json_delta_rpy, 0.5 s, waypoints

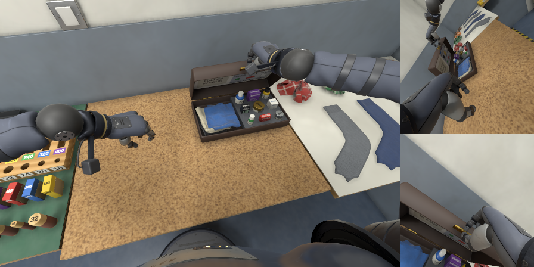R 641 -261 255, 47 4 -88, 88 7 47, 0, tips 16 39 122, 16 54 124, 7 45 62, -10 42 56, -22 42 51. L 433 124 172, 21 0 -98, -33 94 -7, 18, tips 15 -24 124, 15 -70 125, 6 -44 74, -10 -40 66, -22 -39 59. Base. Head -8 55. Camera 122 -11 627, 57 -8 -82, -14 -99 0

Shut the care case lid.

{"right": {"position": {"x": -45.9, "y": -3.0, "z": -26.9}, "rotation": {"roll": 1.2, "pitch": -12.9, "yaw": 0.2}, "thumb": {"thumb_x": 1.6, "thumb_y": 13.3, "thumb_z": -4.6}, "index": {"index_x": 2.4, "index_y": -13.2, "index_z": -5.0}, "middle": {"middle_x": -0.1, "middle_y": 0.2, "middle_z": 0.7}, "ring": {"ring_x": 0.3, "ring_y": -0.2, "ring_z": 0.0}, "little": {"little_x": 0.4, "little_y": 0.0, "little_z": 0.1}}, "left": {"position": {"x": 0.2, "y": 0.5, "z": 0.2}, "thumb": {"thumb_x": 0.2, "thumb_y": -0.3, "thumb_z": 0.1}, "index": {"index_x": -0.3, "index_y": 0.6, "index_z": -0.1}, "middle": {"middle_x": -0.1, "middle_y": 0.1, "middle_z": 0.0}, "ring": {"ring_x": -0.1, "ring_y": 0.0, "ring_z": 0.0}, "little": {"little_x": 0.2, "little_y": -0.1, "little_z": -0.8}}, "head": {"pan": -0.2, "tilt": 0.0}}
